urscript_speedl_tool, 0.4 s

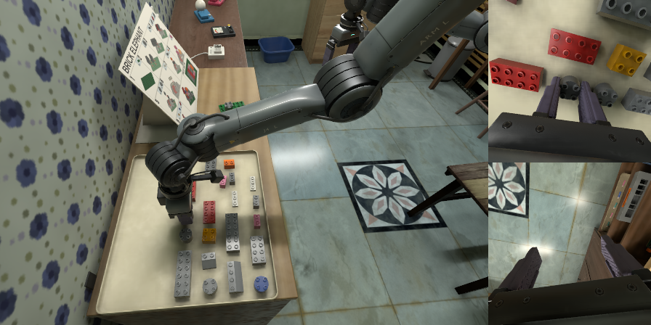R 355 482 854, 0 100 0, -89 0 -45, 94. L -133 586 288, 0 100 0, 13 0 -99, 31. Base. Camera 609, 2 79 61, 100 -3 0

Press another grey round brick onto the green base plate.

speedl(in_tool([0.000, 0.000, 0.000, 0.00, 0.00, 0.00]), a=5) # right
rq_move(0) # right
speedl(in_tool([0.000, 0.000, -0.020, 0.00, 0.00, 0.00]), a=5) # left
rq_move(255) # left
set_base([0.000, 0.000, 0.000])
